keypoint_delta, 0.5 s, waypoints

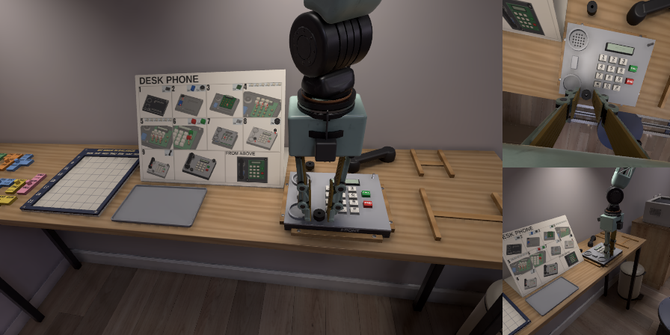R 96 457 433, 0 100 0, 99 0 -14, 34. Camera 520, -6 61 79, 99 11 0

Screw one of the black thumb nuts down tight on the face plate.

R500500500511500458489500541
